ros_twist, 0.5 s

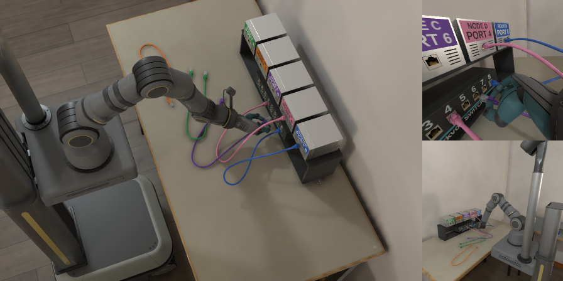R 605 -60 855, 81 22 -54, 28 -96 2, 2, tips 15 29 91, 15 49 92, 6 37 53. Base. Camera 130 -761 2351, 17 42 -89, 94 -35 2

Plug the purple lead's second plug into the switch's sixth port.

twist: {linear: {x: 0.020, y: 0.008, z: 0.003}, angular: {x: 0.01, y: -0.06, z: -0.02}}
gripper: {position: 0.000}
thumb: {thumb_x: 0.000, thumb_y: 0.000, thumb_z: 0.000}
index: {index_x: 0.000, index_y: 0.000, index_z: 0.000}
middle: {middle_x: 0.000, middle_y: 0.000, middle_z: 0.000}
cmd_vel: {linear: {x: 0.000, y: 0.000}, angular: {z: 0.000}}
